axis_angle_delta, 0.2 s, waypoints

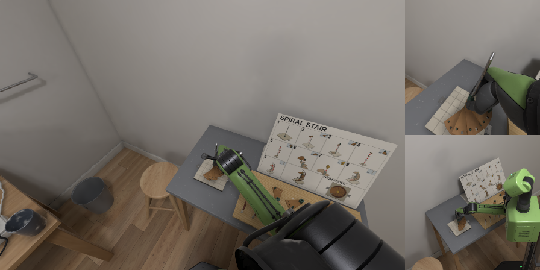R 472 -297 101, 24 17 -96, 66 -75 3, 3, tips 15 34 124, 16 59 126, 7 44 63, -10 42 56. Base. Head -29 46. Camera 121 -39 719, 61 -33 -72, -48 -88 0

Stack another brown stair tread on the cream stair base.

position: 0.0 0.0 0.0; rotation: 0.84 0.02 0.55 0.1; gripper: 0.0; thumb: 0.1 0.5 -0.1; index: 0.1 -0.6 -0.2; middle: 0.0 0.0 0.0; ring: 0.0 0.0 0.1
base: 0.0 0.0 0.0
